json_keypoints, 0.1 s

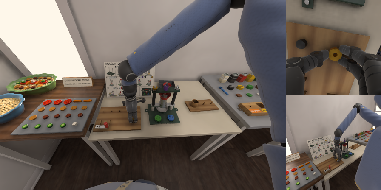R 511 132 40, 0 1 -100, -96 -29 -1, 20, tips 0 -21 175, 15 22 177, -15 21 177. Head 8 42. Camera 139 10 588, 73 10 -67, 14 -99 0
{"arm": {"points": [510.9, 131.1, 160.0, 530.4, 137.9, 40.1, 492.2, 126.3, 39.8], "thumb": [0.0, -20.8, 175.2], "index": [15.2, 21.9, 177.4], "middle": [-15.2, 21.3, 177.3]}, "head": [0.139, 0.730]}

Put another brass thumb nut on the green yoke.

{"arm": {"points": [510.1, 123.8, 189.9, 521.7, 130.0, 70.0, 498.8, 119.8, 69.8], "thumb": [0.0, -4.6, 168.7], "index": [15.2, 8.5, 172.2], "middle": [-15.2, 7.3, 172.5]}}
